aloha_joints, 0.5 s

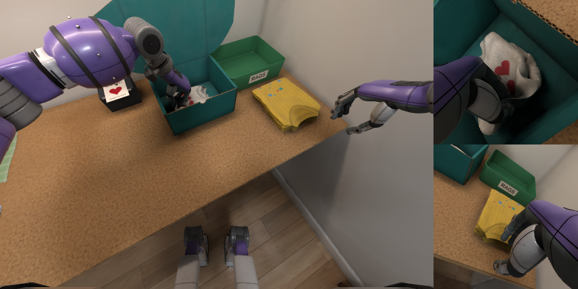R joints 97 104 -69 137 80 -49 19, 387 -317 154, 0 0 -100, 94 33 1, 34, tips 15 23 124, 21 71 125, 4 72 125, -13 72 122. L joints 105 38 -82 86 79 -73 -24, 559 154 39, -6 40 -92, -35 85 39, 0, tips 17 -42 123, 21 -57 125, 5 -56 125, -13 -52 122. Torso joints 364. Base. Head 0 62. Camera 170 0 444, 47 0 -88, 0 -100 0
[1.840, 0.663, -1.432, 1.494, 1.378, -1.271, -0.410, 0.00, 0.017, -0.042, 0.123, 0.021, -0.057, 0.125, 0.005, -0.056, 0.125, -0.013, -0.052, 0.122, 1.696, 1.809, -1.206, 2.384, 1.405, -0.847, 0.339, 0.35, 0.015, 0.023, 0.124, 0.021, 0.071, 0.125, 0.004, 0.072, 0.125, -0.013, 0.072, 0.122, 0.364, 0.000, 0.000, 0.000, 0.000, 1.083]

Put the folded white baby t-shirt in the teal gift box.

[1.836, 0.654, -1.433, 1.484, 1.373, -1.267, -0.411, 0.27, 0.014, -0.026, 0.124, 0.021, -0.067, 0.125, 0.003, -0.069, 0.125, -0.013, -0.066, 0.121, 1.695, 1.809, -1.206, 2.384, 1.405, -0.847, 0.339, 0.35, 0.015, 0.023, 0.124, 0.021, 0.071, 0.125, 0.004, 0.072, 0.125, -0.013, 0.072, 0.122, 0.364, 0.000, 0.000, 0.000, 0.001, 1.083]
